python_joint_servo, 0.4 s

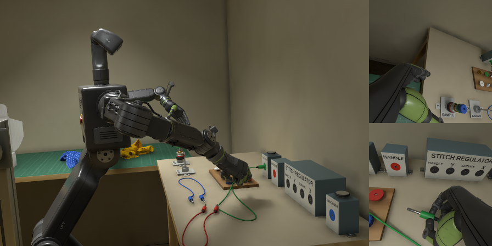R joints 81 93 -105 120 -136 35 -88, 425 -378 54, 19 41 -89, 86 -50 -5, 1, tips 18 36 106, 18 58 108, 7 45 61, -10 43 55, -22 42 50. L joints 52 81 -48 87 126 -70 31, 443 366 194, -24 -83 -51, -88 -3 47, 96, tips 15 12 123, 21 -106 124, 4 -106 125, -13 -107 122, -28 -104 102. Torso joints 432. Base. Camera -143 -1599 471, 30 94 -14, 95 -31 -5
right.servo_j([1.406, 1.616, -1.827, 2.103, -2.370, 0.608, -1.538])
right.gripper.move(0.001)
right.move_thumb(0.018, 0.036, 0.106)
right.move_index(0.018, 0.058, 0.108)
right.move_middle(0.007, 0.045, 0.061)
right.move_ring(-0.010, 0.043, 0.055)
right.move_little(-0.022, 0.042, 0.050)
left.servo_j([0.910, 1.421, -0.840, 1.523, 2.192, -1.230, 0.543])
left.gripper.move(0.096)
left.move_thumb(0.015, 0.012, 0.123)
left.move_index(0.021, -0.106, 0.124)
left.move_middle(0.004, -0.106, 0.125)
left.move_ring(-0.013, -0.107, 0.122)
left.move_little(-0.028, -0.104, 0.102)
torso.move(0.432)
base.move(0.000, 0.000, 0.000)

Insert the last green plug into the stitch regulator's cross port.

right.servo_j([1.441, 1.467, -1.719, 2.022, -2.347, 1.129, -0.927])
right.gripper.move(0.000)
right.move_thumb(0.022, 0.059, 0.090)
right.move_index(0.024, 0.035, 0.091)
right.move_middle(0.007, 0.046, 0.062)
right.move_ring(-0.011, 0.044, 0.054)
right.move_little(-0.022, 0.042, 0.051)
